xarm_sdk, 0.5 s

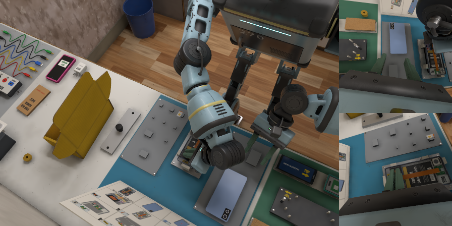R 590 -63 900, 0 -65 -76, -100 1 0, 3. L 515 138 961, 62 -15 -77, -23 -97 0, 50. Base. Camera 882 154 1836, -37 -33 -87, -50 86 -11
right.set_servo_cartesian([589.6, -62.6, 900.3, -179.8, -40.7, -90.6])
right.set_gripper_position(22)
left.set_servo_cartesian([515.0, 137.8, 960.7, 179.8, -39.8, -13.0])
left.set_gripper_position(383)
base.move(0.0, 0.0, 0.0)

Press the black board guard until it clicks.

right.set_servo_cartesian([589.4, -62.5, 884.0, -179.9, -40.6, -90.5])
right.set_gripper_position(49)
left.set_servo_cartesian([515.1, 137.9, 960.2, 179.8, -39.8, -13.0])
base.move(-0.1, -0.1, 0.0)
